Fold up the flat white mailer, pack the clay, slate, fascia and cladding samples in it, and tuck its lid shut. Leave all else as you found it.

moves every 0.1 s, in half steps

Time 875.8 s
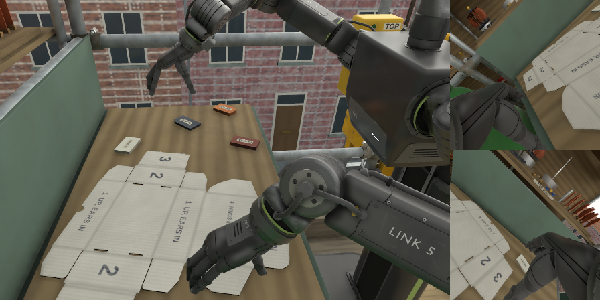C533 R471576429500600500400500492081t513490603i518589604m503590605r489590602l476588586e534528497 L506600320500600500600500508081t513510603i518411604m503410605r489410602l476412586e594565283

R502498502 L502498502
R502496502 L502494502
R502486502e498488498 L502486502e498488502
R502472502e498474500 L502472500e498474500
R504456503e498456500 L502456500e498456500
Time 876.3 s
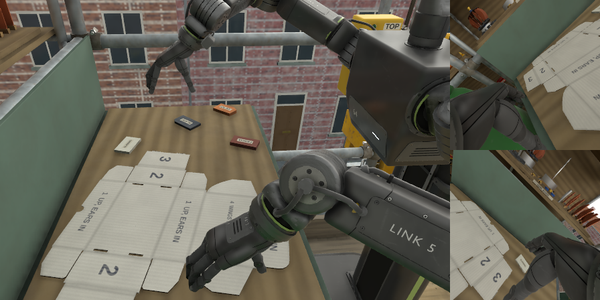C533 R471574429500600500400500492081t513490603i518589604m503590605r489590602l476588586e534527497 L506598320500600500600500508081t513510603i518411604m503410605r489410602l476412586e594563283

R504442503e498446500 L504442503e498448502
R504430503e500440498 L502428502e496442501
R502430500e500440498 L502428502e496444501
R502436500e498442498 L502434502e496444501
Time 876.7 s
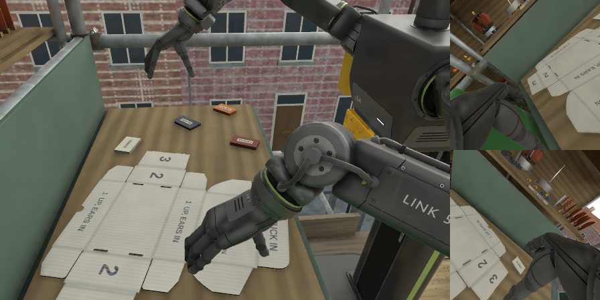C533 R471565430500600500400500493081t513490603i518589604m503590605r489590602l476588586e535517497 L506590320500600500600500508081t513510603i518411604m503410605r489410602l476412586e594554283

R502438500e498442498 L502438502e498444502
R502440502e498442498 L502442502e498442500
R502442502e498444500 L502442500e498442500
R502442502e498444500 L504442501e498442500
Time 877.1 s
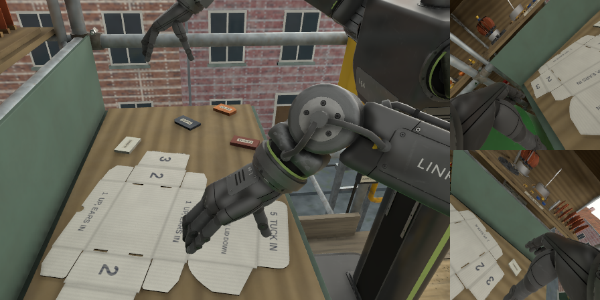C533 R471555429500600500400500492081t513490603i518589604m503590605r489590602l476588586e535507497 L506579320500600500600500508081t513510603i518411604m503410605r489410602l476412586e594544283

R504440503e498442500 L504438501e498442500
R504438503e500440498 L504438503e498442502
R504442503e500444498 L502442502e496446501
R502446502e498448498 L502446502e496450501
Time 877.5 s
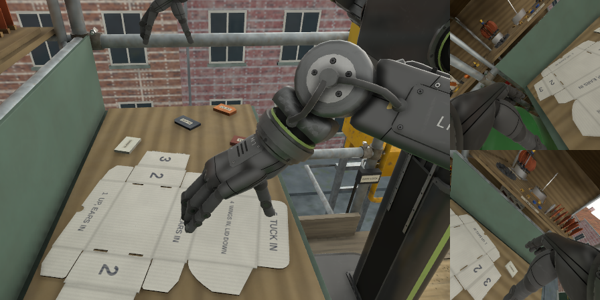C533 R471545429500600500400500492081t513490603i518589604m503590605r489590602l476588586e535498497 L506570320500600500600500508081t513510603i518411604m503410605r489410602l476412586e594535283

R502452502e496452499 L502452502e498450502
R502462502e496456499 L502462502e498452500
R502476502e496470499 L502476502
hold
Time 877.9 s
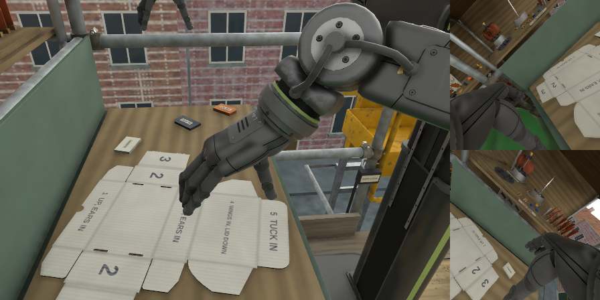C533 R471538429500600500400500492081t513490603i518589604m503590605r489590602l476588586e534490497 L506562320500600500600500508081t513510603i518411604m503410605r489410602l476412586e594527283

hold
hold
hold
B496504503
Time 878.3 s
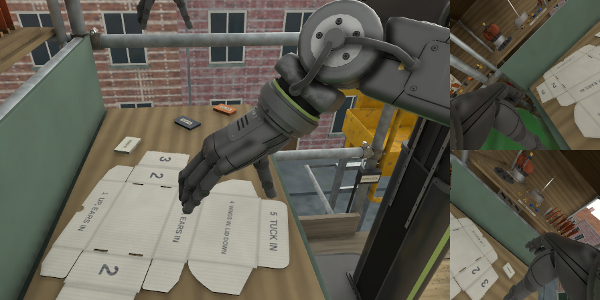C533 R471537429500600500400500492081t513490603i518589604m503590605r489590602l476588586e534490497 L506562320500600500600500508081t513510603i518411604m503410605r489410602l476412586e594526283

B487510508
B481516512
R514492493 B482515511
B491508506
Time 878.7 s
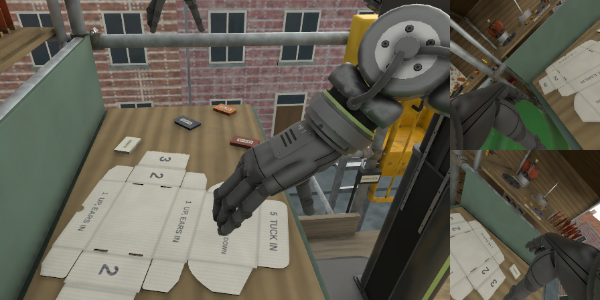C533 R478537421500600500401500490081t513490603i518589604m503590605r489590602l476588586e539489490 L516561312500600500599500510081t513510603i518411604m503410605r489410602l476412586e605526278

hold
hold
hold
hold
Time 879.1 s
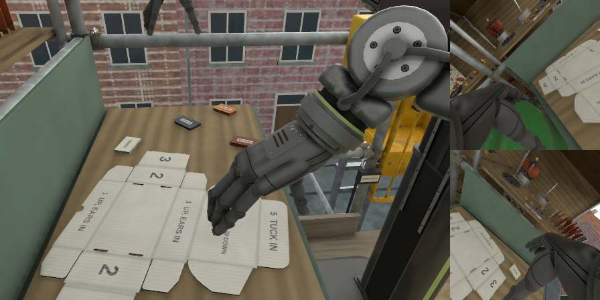C533 R476538421501600500401501490081t513490603i518589604m503590605r489590602l476588586e539490490 L514562313501600500599499510081t513510603i518411604m503410605r489410602l476412586e604526278

hold
hold
L504498499
hold
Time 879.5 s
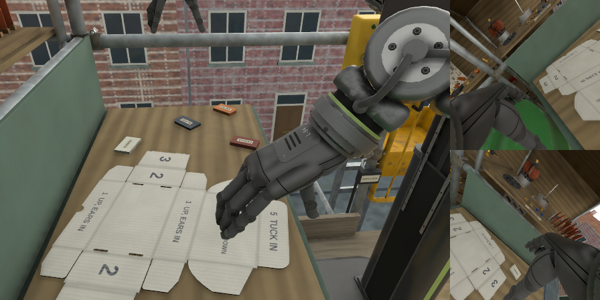C533 R479537419500600500401500489081t513490603i518589604m503590605r489590602l476588586e539489489 L516562311500600500599500511081t513510603i518411604m503410605r489410602l476412586e605526278

hold
R501500504
hold
hold
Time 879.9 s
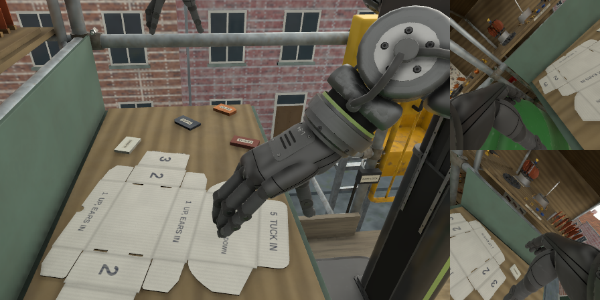C533 R478537420500600500401500489081t513490603i518589604m503590605r489590602l476588586e539489489 L516562312500600500599500511081t513510603i518411604m503410605r489410602l476412586e605526278

E497501
E480505
E451513
E416523
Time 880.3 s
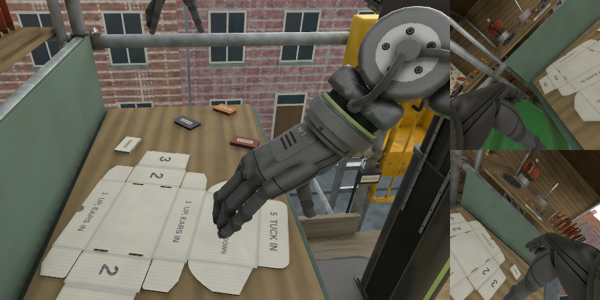C533 R478537420500600500401500489081t513490603i518589604m503590605r489590602l476588586e539490489 L516562312500600500599500511081t513510603i518411604m503410605r489410602l476412586e605526278

E387531
E370536
E370536
E386531
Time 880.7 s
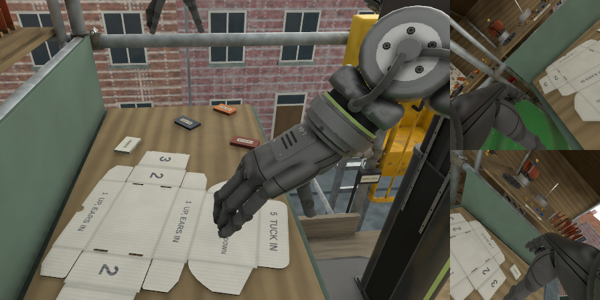C533 R478537420500600500401500489081t513490603i518589604m503590605r489590602l476588586e539489489 L516562312500600500599500511081t513510603i518411604m503410605r489410602l476412586e605526278

E416523
hold
hold
hold
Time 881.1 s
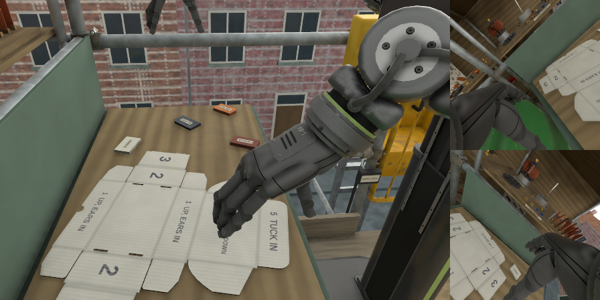C533 R478537420500600500401500489081t513490603i518589604m503590605r489590602l476588586e539489489 L516562312500600500599500511081t513510603i518411604m503410605r489410602l476412586e605526278

hold
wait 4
R504504499499498498500
R509516496499492496500
R516530488498484491500e486532505
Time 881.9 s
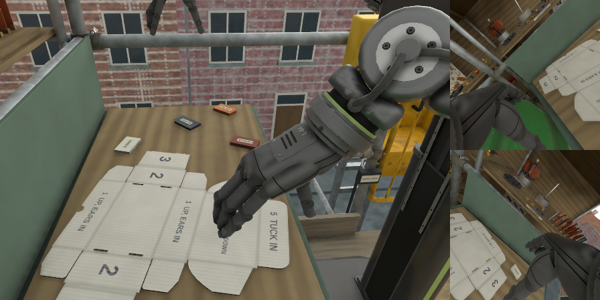C533 R478538419501600500401501488081t513490603i518589604m503590605r489590602l476588586e539490489 L516562312500600500599500511081t513510603i518411604m503410605r489410602l476412586e605526278

R523546483498476487500e482552509
R531558478495470484500e477572512
R537570476493464480500e479586518
R544578475490458480500e481600521
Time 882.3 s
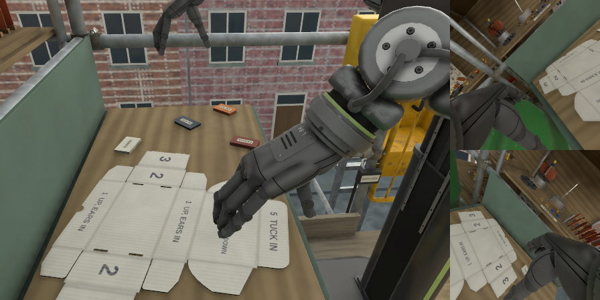C533 R483547416510600499404509473081t513490603i518589604m503590605r489590602l476588586e535500491 L516562312500600500599500511081t513510603i518411604m503410605r489410602l476412586e605526278

R549584479486454481500e487610522
R552586487484450482500e496622528
R554586495481450484500e508632534 Le497504502
R555586507478450487500e520642535
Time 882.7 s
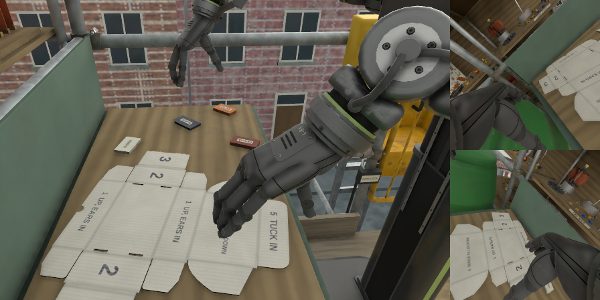C533 R491561412521598496417516447081t513490603i518589604m503590605r489590602l476588586e534519496 L516561312500600500599500511081t513510603i518411604m503410605r489410602l476412586e605526278

R554588520476454491500e537640540
R552588534475456496500e554640543
R548588549476460501500e569630546
R548588562479466505500e582618547
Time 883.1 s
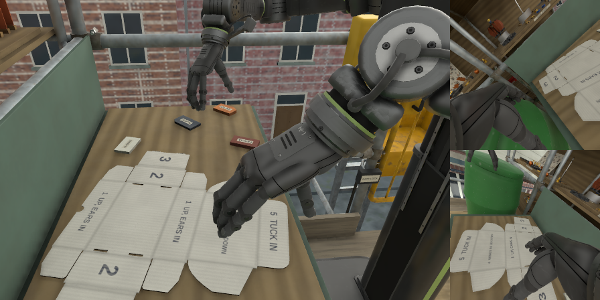C533 R500575416527596489434510425081t513490603i518589604m503590605r489590602l476588586e542542503 L516562312500600500599500511081t513510603i518411604m503410605r489410602l476412586e605526278

R546588573483470510500e592604547
R546586583487474512500e599590547
R546582590492476516500e603574546
R547576594496478518500e604556543
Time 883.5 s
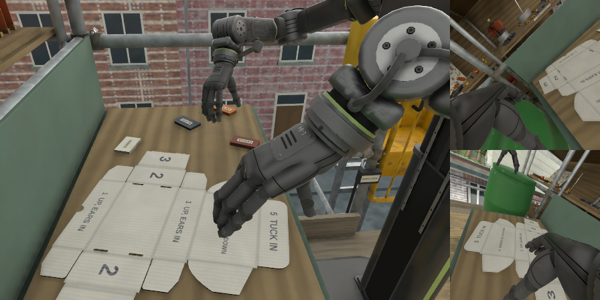C533 R506588427523596484446499416081t513490603i518589604m503590605r489590602l476588586e558558511 L516561312500600500599500511081t513510603i518411604m503410605r489410602l476412586e605526278

R547570594500480520500e602540541
R547564592504482519500e596528536
R547556587509482518500e586516533
R544546580510484517500e576506529
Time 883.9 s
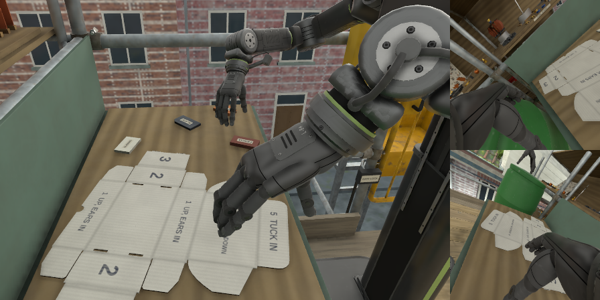C533 R514600444513598486457493410081t513490603i518589604m503590605r489590602l476588586e574563518 L516561312500600500599500511081t513510603i518411604m503410605r489410602l476412586e605526278

R538538572511486515500e563498525
R534530560509486513500e553496521
R528522549510488510500e541494515
R522514536508490507500e528496511
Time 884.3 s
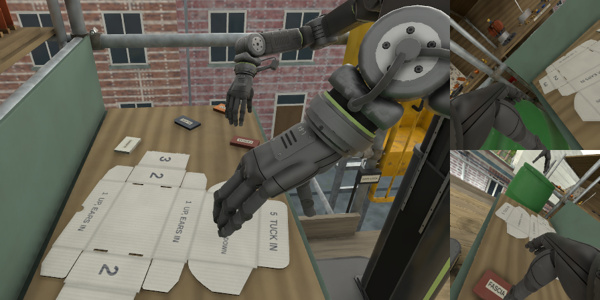C533 R518606454506599492464494407081t513490603i518589604m503590605r489590602l476588586e584562522 L516561312500600500599500511081t513510603i518411604m503410605r489410602l476412586e605527278

R514508522
hold
R504500505501500502500
hold
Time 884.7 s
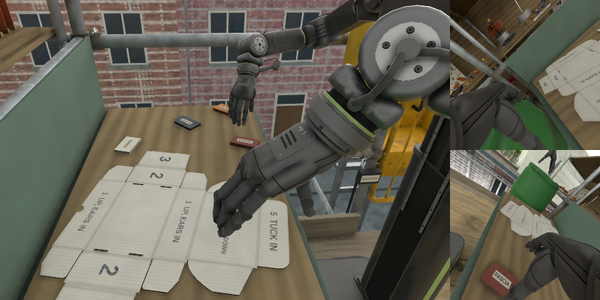C533 R520607458504600494467496406081t513490603i518589604m503590605r489590602l476588586e586562523 L516561312500600500599500511081t513510603i518411604m503410605r489410602l476412586e605527278

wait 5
R503498500
hold
hold
R506524501t500505501i500495501m500495500r500495500l500497502
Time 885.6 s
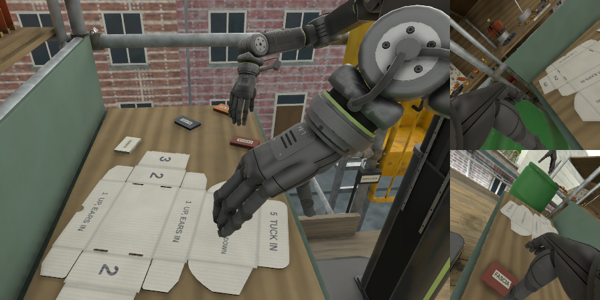C533 R520607458504600494467496406081t513490603i518589604m503589605r489590602l476588586e586562523 L516561312500600500599500511081t513510603i518411604m503410605r489410602l476412586e605527278

R506544501
R506544501i500494501m500495500r500495500l500497502
Rt500505500i500495500m500495500r500495500l500496502
Rt500504501i500499500m500499500
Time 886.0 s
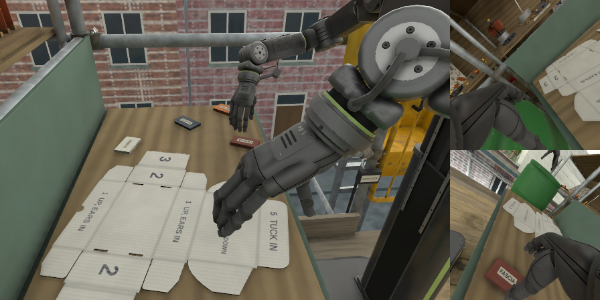C533 R521613458504600494467496406074t513496604i518581606m503583605r490583602l476584588e587564522 L516561312500600500599500511081t513510603i518411604m503410605r489410602l476412586e605527278

Rt500515501i500494501m500496500
Rt500503500i500499500m500499500
Rt500511500i500494500m500496500
R501514502t500494499i500502499m500499500
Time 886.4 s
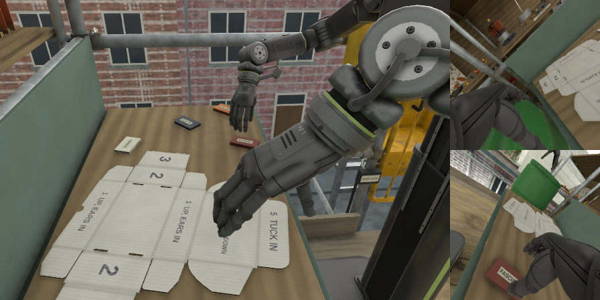C533 R521613458504600494467496406059t513506605i518576606m503580605r490581602l476582589e587564522 L516561312500600500599500511081t513510603i518411604m503410605r489410602l476412586e605527278

R501542502
R501562502
R504568502
R504562502
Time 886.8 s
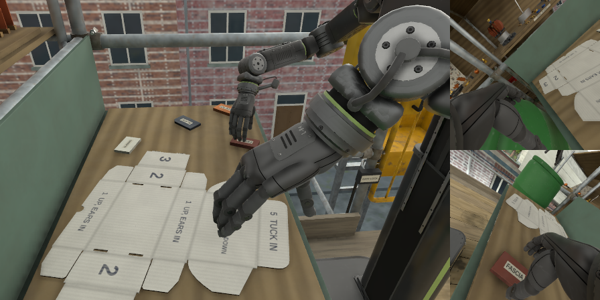C533 R521623458504600494467496406068t513499604i518580605m503580605r490581602l476582589e588568520 L516561312500600500599500511081t513510603i518411604m503410605r489410602l476412586e605527278

R504556502
R503542500
hold
hold
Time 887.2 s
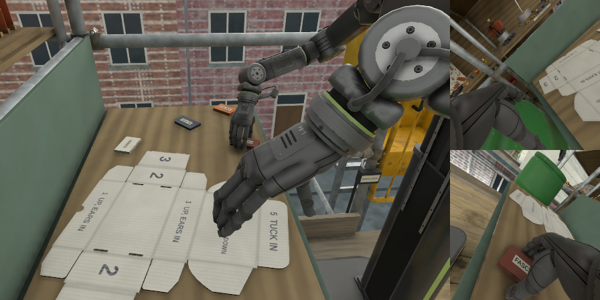C533 R521629458504600494467496406068t513499604i518580605m503580605r490581602l476582589e589571517 L516561312500600500599500511081t513510603i518411604m503410605r489410602l476412586e605527278

R501502502
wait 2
Rt500499500
hold
Rt500505500i500494500m500495500r500495500l500498501
hold
R501500502500500500500i500494500m500495500r500495500l501498501
